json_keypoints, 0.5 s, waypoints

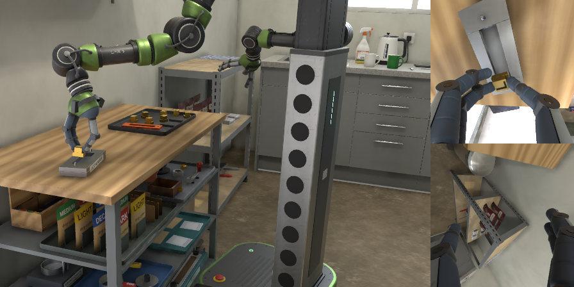R 370 -294 167, 75 -19 -63, 61 59 54, 126, tips 0 -75 146, 12 74 147, -12 74 147. L 315 652 75, 10 5 -99, -99 -9 -10, 18, tips 0 15 146, 12 -24 146, -12 -17 145. Base. Camera -626 1486 450, 50 -82 -28, -85 -53 4
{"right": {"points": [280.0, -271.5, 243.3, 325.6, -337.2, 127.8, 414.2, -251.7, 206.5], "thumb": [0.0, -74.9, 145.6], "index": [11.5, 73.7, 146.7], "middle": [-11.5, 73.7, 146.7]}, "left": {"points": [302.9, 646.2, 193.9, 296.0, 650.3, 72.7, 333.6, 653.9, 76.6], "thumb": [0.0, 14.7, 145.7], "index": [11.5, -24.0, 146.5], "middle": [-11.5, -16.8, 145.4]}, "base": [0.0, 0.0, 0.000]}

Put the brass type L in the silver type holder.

{"right": {"points": [280.0, -271.8, 243.3, 325.5, -337.4, 127.7, 414.1, -252.0, 206.5], "thumb": [0.0, -74.8, 145.6], "index": [11.5, 73.6, 146.7], "middle": [-11.5, 73.6, 146.8]}, "left": {"points": [301.7, 646.1, 178.8, 303.3, 652.7, 58.4, 326.3, 654.7, 61.1], "thumb": [0.0, 7.9, 143.5], "index": [11.5, -24.1, 146.6], "middle": [-11.5, -7.7, 142.0]}, "base": [0.1, 0.0, 0.000]}
